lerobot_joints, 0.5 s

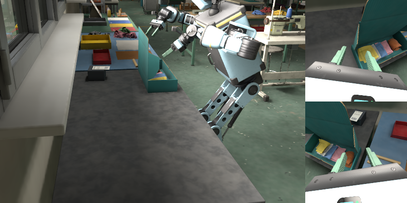R joints 112 80 -69 132 81 -57 25, 489 -271 258, 63 39 -67, 52 -85 -1, 60. L joints 134 81 -93 131 83 -53 23, 490 278 255, 63 -39 -67, -53 -85 -1, 59. Torso joints 395. Base. Camera 893 1990 710, -17 -90 -40, -98 18 2
{"right_j1.pos": 112.3, "right_j2.pos": 79.6, "right_j3.pos": -69.5, "right_j4.pos": 131.8, "right_j5.pos": 80.8, "right_j6.pos": -57.3, "right_j7.pos": 25.4, "right_grip.pos": 54, "left_j1.pos": 133.6, "left_j2.pos": 81.1, "left_j3.pos": -92.9, "left_j4.pos": 131.3, "left_j5.pos": 82.7, "left_j6.pos": -53.1, "left_j7.pos": 23.3, "left_grip.pos": 54, "t1.pos": 395.0, "forward.pos": 0.0, "left.pos": 0.0, "turn_left.pos": 0.0}

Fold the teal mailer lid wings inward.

{"right_j1.pos": 108.1, "right_j2.pos": 80.2, "right_j3.pos": -68.4, "right_j4.pos": 117.7, "right_j5.pos": 106.9, "right_j6.pos": -53.5, "right_j7.pos": -16.2, "right_grip.pos": 54, "left_j1.pos": 128.9, "left_j2.pos": 81.2, "left_j3.pos": -91.6, "left_j4.pos": 116.9, "left_j5.pos": 111.0, "left_j6.pos": -50.7, "left_j7.pos": -20.1, "left_grip.pos": 54, "t1.pos": 395.0, "forward.pos": 0.1, "left.pos": 0.2, "turn_left.pos": 0.0}
